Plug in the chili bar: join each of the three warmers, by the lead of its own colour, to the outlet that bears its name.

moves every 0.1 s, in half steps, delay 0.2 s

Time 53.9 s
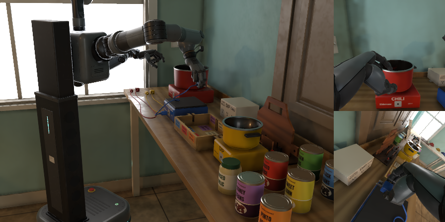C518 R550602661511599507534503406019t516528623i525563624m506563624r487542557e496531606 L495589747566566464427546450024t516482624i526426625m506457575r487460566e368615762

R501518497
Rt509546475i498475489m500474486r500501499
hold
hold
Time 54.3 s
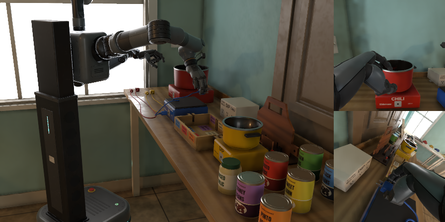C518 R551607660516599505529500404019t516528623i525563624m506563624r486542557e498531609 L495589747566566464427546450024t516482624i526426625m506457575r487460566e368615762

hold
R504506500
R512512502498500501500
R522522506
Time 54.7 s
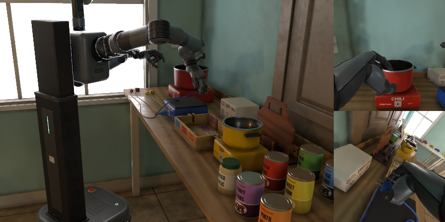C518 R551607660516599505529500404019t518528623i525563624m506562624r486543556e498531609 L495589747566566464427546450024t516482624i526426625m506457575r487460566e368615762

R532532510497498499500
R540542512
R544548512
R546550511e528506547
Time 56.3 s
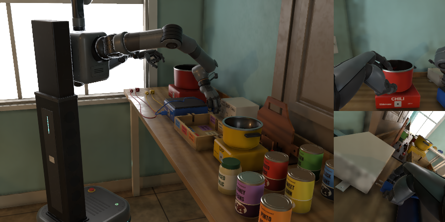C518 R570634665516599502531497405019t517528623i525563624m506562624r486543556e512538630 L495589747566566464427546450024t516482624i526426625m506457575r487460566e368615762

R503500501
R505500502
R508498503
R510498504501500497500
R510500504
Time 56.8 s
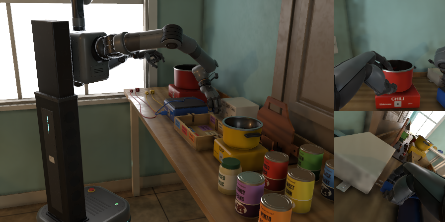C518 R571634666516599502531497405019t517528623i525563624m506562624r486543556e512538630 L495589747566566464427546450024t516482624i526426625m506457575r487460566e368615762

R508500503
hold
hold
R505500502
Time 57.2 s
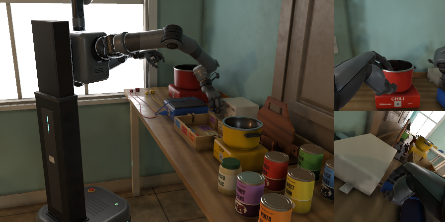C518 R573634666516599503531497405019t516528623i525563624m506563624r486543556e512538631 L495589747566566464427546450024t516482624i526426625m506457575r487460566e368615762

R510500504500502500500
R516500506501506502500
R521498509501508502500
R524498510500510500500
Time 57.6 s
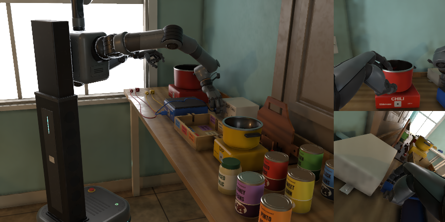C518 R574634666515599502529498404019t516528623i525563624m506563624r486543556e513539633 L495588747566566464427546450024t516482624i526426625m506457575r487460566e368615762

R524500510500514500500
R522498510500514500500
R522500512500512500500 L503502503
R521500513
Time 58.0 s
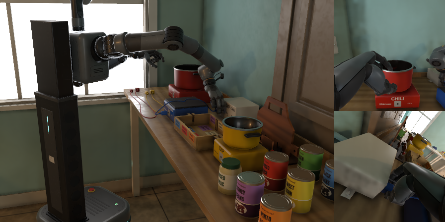C518 R575634667513599500518497402019t511528623i525562624m506564625r486543556e514541637 L495588746566566464427546450024t516482624i526426625m506457575r487460566e368615762

hold
hold
R518498512501504502500
R518498512500506506500
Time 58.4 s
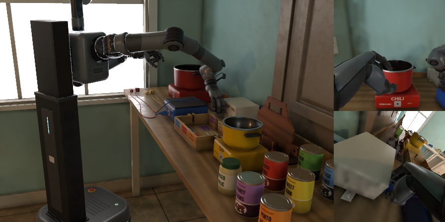C518 R576634667513599499516497401019t510529622i525562624m506565625r486543556e515542638 L495588746566566464427546450024t516482624i526426625m506457575r487460566e368615762

R519498509500496504500
R520496507503482501500
R519500505504480494500
R517502504504484488500
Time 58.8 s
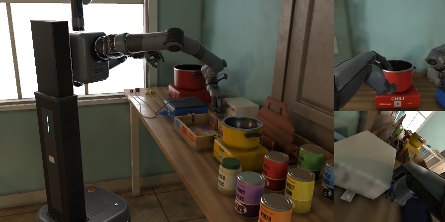C518 R576634667508600499521498402019t510528622i525563624m506565625r486543556e515542639 L495588747566566464427546450024t516482624i526426625m506457575r487460566e368615762

R516504506503496486500
R516508508504508488500 L509504501
R515508511503518492500
R514504514503522497500 L507504501
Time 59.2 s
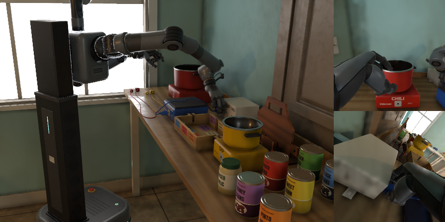C518 R576634667516599501521497402018t510528622i525562624m506564625r486543556e514541637 L494588747567566464427546450024t516482624i526426625m506457575r487460566e368615762

R513500516501520502500
R515498515499514509500
R514496512500502511500t514545475
R515494509501492508500
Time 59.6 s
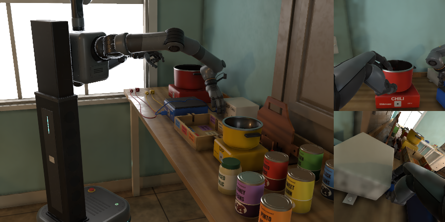C518 R576634667513599498507497400018t508529622i525562624m506566626r486543556e516543641 L495588747566566464427546450024t516482624i526426625m506457575r487460566e368615762

R514496507502484504500
R510498504503480497500
R508500503503480492500
R506500504503482492500
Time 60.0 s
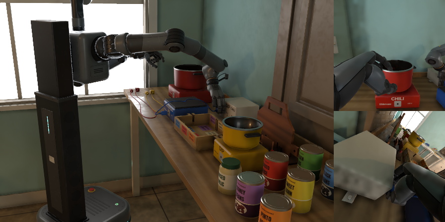C518 R576634667511599499518497402018t509529622i525562624m506565625r486543556e515543639 L495588747566566464427546450024t516482624i526426625m506457575r487460566e368615762

R503500501503482492500
R498500501503482492500
R498500501502486495500t511546475m500474486
hold
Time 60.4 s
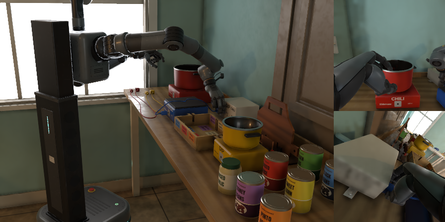C518 R576634667516599502528498404019t512528622i525563625m506564625r486543556e514540634 L495589747566566464427546450024t516482624i526426625m506457575r487460566e368615762

R501500502500496500500
hold
R500500500
Rt508546475m500475487
Rt505537484i498480492m500481491
Rt501513497i499493498m500493498
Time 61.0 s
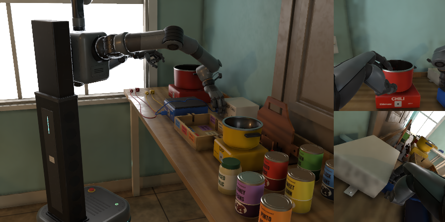C518 R576634667516599503530498405020t512528623i525564625m506564625r486543556e513540633 L495589747566566464427546450024t516482624i526426625m506457575r487460566e368615762

Rt500499500i500501500m500501500
Rt500499500i500501500
R501500502t500499500i500502500m500502500
Rt500499500i500502500m500502500
Rt501496500i501505500m500505500r500499502
Rt503494500i501507500m500506500r500499505
Rt503496500i500504500m500504499r500499505
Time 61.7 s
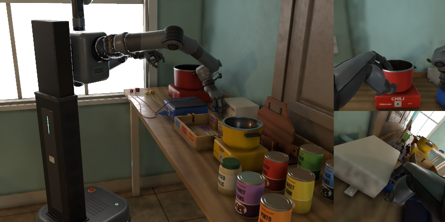C518 R576634667516599503531498405027t513524623i525568625m506568625r486543556e513540633 L495589747566566464427546450024t516482624i526426625m506457575r487460566e368615762

Rt503499500r500499505
R498500501r500499505
Rt501502500r500499505
R497498499502502499500
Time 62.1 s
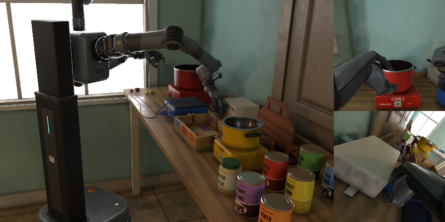C518 R576634667516599503531498405035t516520623i526572625m506572624r487541563e513540633 L495589747566566464427546450024t516482624i526426625m506457575r487460566e368615762

R496498500
R496496500502502499500
R496496500
R497498499503500501500
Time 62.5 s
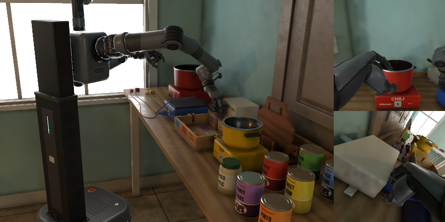C518 R575634667517599504530499405033t516522623i526572625m506572624r487541566e513539632 L495589747566566464427546450024t516482624i526426625m506457575r487460566e368615762

hold
hold
hold
Rt500504500i499494500m500495500
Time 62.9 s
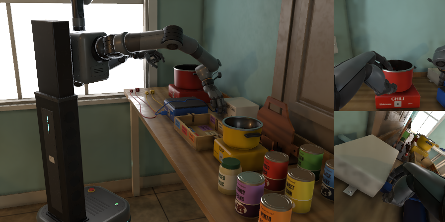C518 R575634667516599505530500405033t516522623i526572625m506572624r487541566e513539631 L495589747566566464427546450024t516482624i526426625m506457575r487460566e368615762

hold
Ri499494499
Rt500503500i499494499m500495500
Rt500503500i500499500
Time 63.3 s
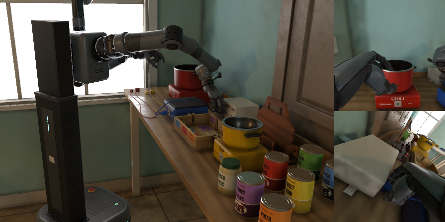C518 R575634667516599505530500405023t516525623i525565625m506565625r487541566e513539631 L495589747566566464427546450024t516482624i526426625m506457575r487460566e368615762

Rt500498500m500495500
R498498501t501509498i500496498m500497498
Rt503528490i499485495m500488494r500500498
Rt504536485i499482493m500485492r500500497
Rt504534486m500485493
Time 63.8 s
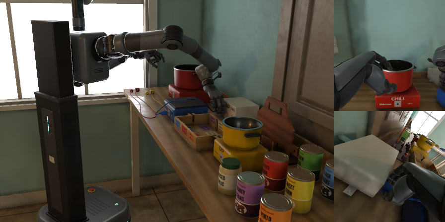C518 R575634667516599505530500405021t517527623i525565624m506564624r487541566e513539631 L495589747566566464427546450024t516482624i526426625m506457575r487460566e368615762

Ri499482494m500484493r500500497
Rr500500497
hold
Rr500500497
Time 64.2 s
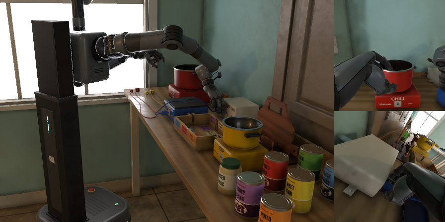C518 R575634667516599505530500405019t516528623i525564624m506564624r487541562e513539631 L495589747566566464427546450024t516482624i526426625m506457575r487460566e368615762

Rt505538483i498479492m500481491
R501500502500502500500t507543478i498476490m500478489r500501497
R503500503500506500500t507545475i498475489m500477488
R509500505501510502500r500501498
R514500507501516502500t508545476r500501499
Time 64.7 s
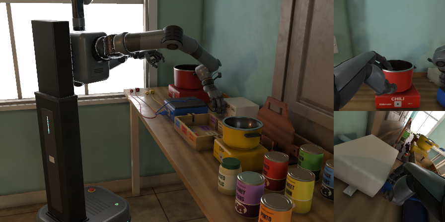C518 R575634667516599504528500404019t516529623i525564624m506564624r487541558e513539632 L495589747566566464427546450024t516482624i526426625m506457575r487460566e368615762

R517500510499518503500r500501499e510508535
R517500510501516502500
R517500510501510502500 L503502503
hold
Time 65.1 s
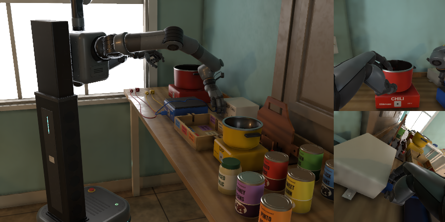C518 R575633667514599502517499401019t512529622i525563624m506565624r486543557e514541637 L495588746566566464427546450024t516482624i526426625m506457575r487460566e368615762

R515500509
hold
hold
R515500511501504502500
R516498513500506504500
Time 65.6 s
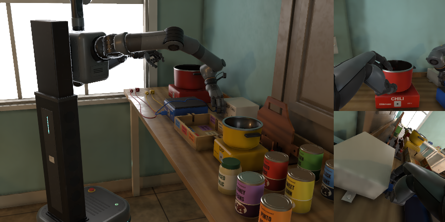C518 R576633667513599501514499401018t511529622i525563624m506566624r486543557e515541638 L495588746566566464427546450024t516482624i526426625m506457575r487460566e368615762

R517498510502494504500
R518498506503482501500
R517500504502480495500
R515502505504484490500
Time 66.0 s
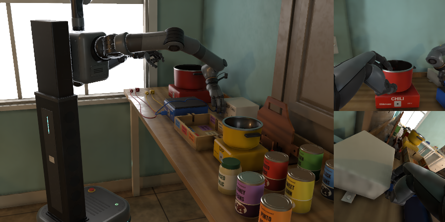C518 R576633667510600501514499401018t511530622i525563624m506566625r486543557e515541638 L495588747566566464427546450024t516482624i526426625m506457575r487460566e368615762

R515506505505494487500
R514508507504506488500 L507504501
R514508512502518490500
R515506515501522497500
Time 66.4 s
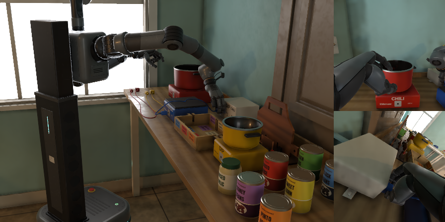C518 R576634667516599503521500402019t512529622i525564624m506565624r486543557e514540636 L494588747567566464427546450024t516482624i526426625m506457575r487460566e368615762

R515502515502520504500
R515498515501514508500
R516496513500502511500
R515496509499490509500
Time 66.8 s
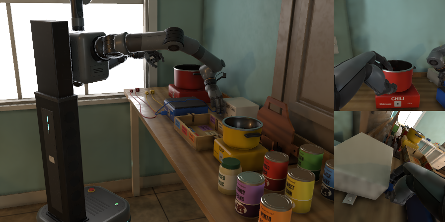C518 R576634668516599501505500400018t510530622i525563624m506566625r486543557e515542640 L495588747566566464427546450024t516482624i526426625m506457575r487460566e368615762

R514498507501484502500
R510500504503482497500
R508500503503480492500
R505500502503482492500t511544476i498476490
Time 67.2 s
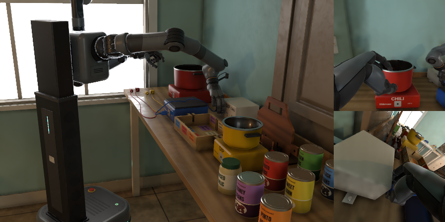C518 R576634667511599500511499401018t511530622i525564624m506566625r486543557e515542638 L495588747566566464427546450024t516482624i526426625m506457575r487460566e368615762

R501500502503482492500
R498502501503480492500
R498502501502484495500
R498500501
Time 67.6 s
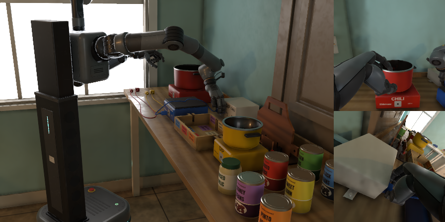C518 R576634667516599503524500403019t513530622i525564624m506566624r486543557e513539633 L495589747566566464427546450024t516482624i526426625m506457575r487460566e368615762

Rt507544475i498474489m500477488
L500500500
hold
R500500500
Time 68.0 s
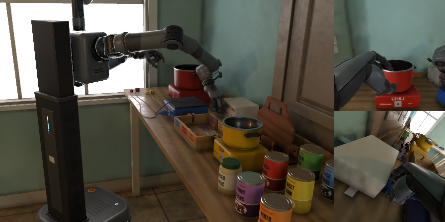C518 R576634667517598505528500404019t515530622i525565625m506565624r486543557e513539632 L495589747566566464427546450024t516482624i526426625m506457575r487460566e368615762

hold
R501500502501502502500t505544476m500477489
R504500505501506502500
R508500508499512503500
R511500511499516503500
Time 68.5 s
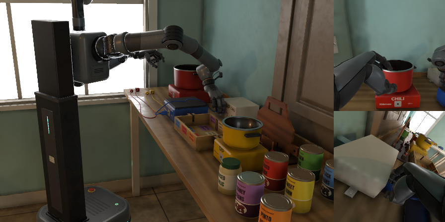C518 R576634667516599504524500403019t513530622i525564624m506565624r486543557e513539633 L495589747566566464427546450024t516482624i526426625m506457575r487460566e368615762

R513500510499514503500
R512500508502510504500
R512498508500510506500
R511496511501508508500 L503502503
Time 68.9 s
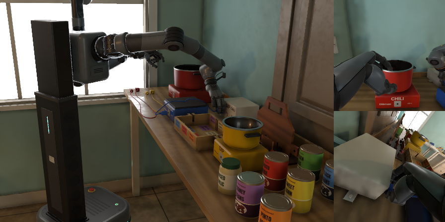C518 R576634667513599501513500401018t510530622i525564624m506567625r486543557e515542637 L495588746566566464427546450024t516482624i526426625m506457575r487460566e368615762

R512494508500494506500
R511496506503480501500i498476489m500474487 L502502504
R512498502504476494500
R512500502504482490500
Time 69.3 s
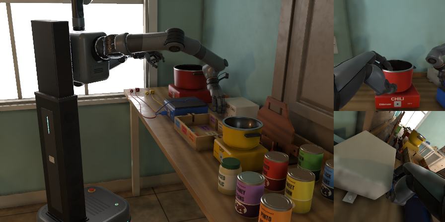C518 R577633667509600501515499401018t509530622i525564624m506567625r486543557e515542638 L495589747566566464427546450024t516482624i526426625m506457575r487460566e368615762

R510504502504494488500
R509506505504506488500
R508506508502516490500 L504502500
R507504512501522497500
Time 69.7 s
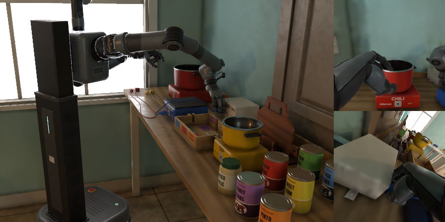C518 R577634668518598503517500401018t508530622i525564624m506567625r486543557e514541636 L495588747566566464427546450024t516482624i526426625m506457575r487460566e368615762

R508502514500520504500e506508530 L504502500
R508498514501514508500e505504528
R507494512500502511500
R508494508500490511500t515542478
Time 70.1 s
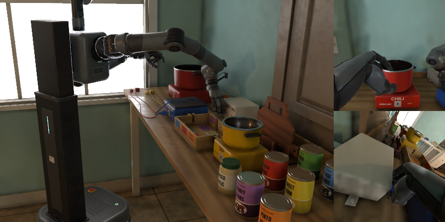C518 R577634668515599500503499400018t506531621i525563624m506568625r486543557e515543641 L495589747566566464427546450024t516482624i526426625m506457575r487460566e368615762

R509494505501478508500
R507494501503474501500
R508498499504476494500
R509500501504482490500
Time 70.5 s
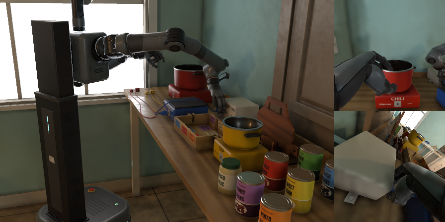C518 R577634668509600501515499401018t509530622i525564624m506567625r486543557e515542639 L495588747566566464427546450024t516482624i526426625m506457575r487460566e368615762

R508504503504494488500
R509506505504506488500
R508504510502514495500
R506502510501514502500
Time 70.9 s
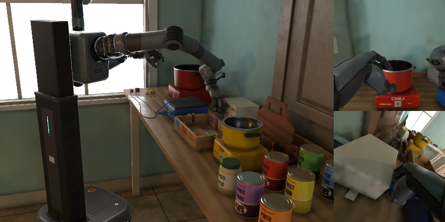C518 R577634668517598503517500401018t509530622i525564624m506566625r486543557e514540637 L495588747566566464427546450024t516482624i526426625m506457575r487460566e368615762

R506500508499502503500
R502500504500486500500
R497498499501476497500
R493498499503474497500
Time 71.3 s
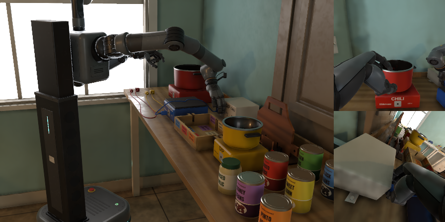C518 R577634668516599502516499401018t509530622i525564624m506566625r486543557e514541637 L495589747566566464427546450024t516482624i526426625m506457575r487460566e368615762

R493498499501482497500
R493498499
R494498500500496500500
hold
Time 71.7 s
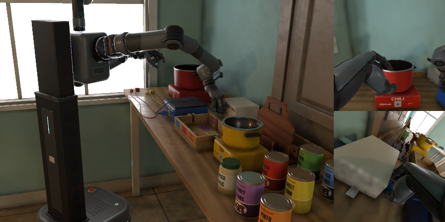C518 R576634667517598505528500404019t512530622i525565624m506565625r486543557e513539633 L496589747566566464427546450024t516482624i526426625m506457575r487460566e368615762

hold
Rt506535485i498480493m500482492
Rt502513497i499493498m500493498
Rt500499500i500501500m500501500
Rt500499500i500501500m500501500
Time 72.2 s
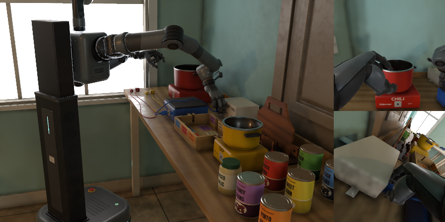C518 R576634667517598505529500404021t513528623i525566625m506566625r486543557e513539633 L495589747566566464427546450024t516482624i526426625m506457575r487460566e368615762

Rt499499500i500501500m500502500
Rt499498499i500501499m500502499
Rt500494499i500505499m500505499r500499502
Rt502494500i501506499r500499505
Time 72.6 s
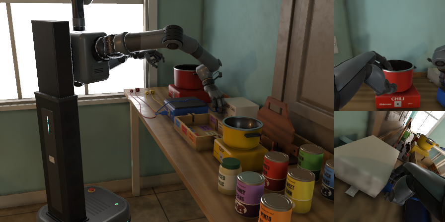C518 R576633668517598505529500404025t512527623i525568625m506568625r486543557e513539632 L495589747566566464427546450024t516482624i526426625m506457575r487460566e368615762

Rt503497501i500504500m500501500r500498506
R499494498t503500501i500500501r500498506
R495488498i500498501r500499505
R488476496
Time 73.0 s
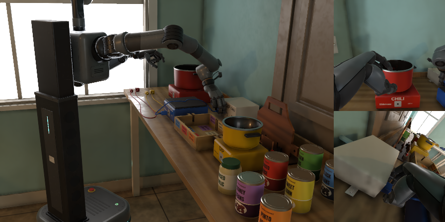C518 R576633667517598505529500404034t515522623i526573624m506571624r487541563e513538632 L495589747566566464427546450024t516482624i526426625m506457575r487460566e368615762

R481466495t501501500r500500502
R475458491
R473458492r500500501
R475466493
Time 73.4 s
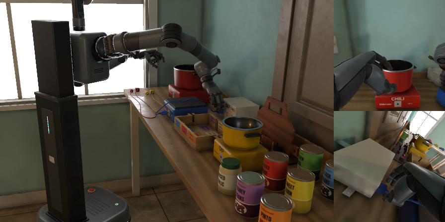C518 R572626666517598505529500404031t516523623i526571625m506571624r487540566e510536627 L495589747566566464427546450024t516482624i526426625m506457575r487460566e368615762

R482478494
R492488497
hold
hold
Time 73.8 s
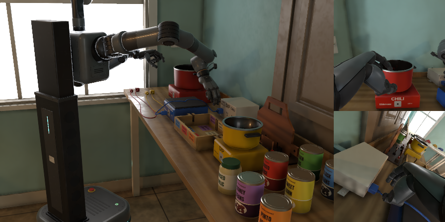C518 R568621665517598505529500404031t516523623i526571625m506571624r487540567e508534622 L495589747566566464427546450024t516482624i526426625m506457575r487460566e368615762

hold
L498508510500500504500t501497500i500503500
L493518520497502508500t501487498i499512498m500500498r500500498
L488532538495502515500t501495499i500504499m500499500r500501500
L482546555493504520500t500502500i500498500r500500501
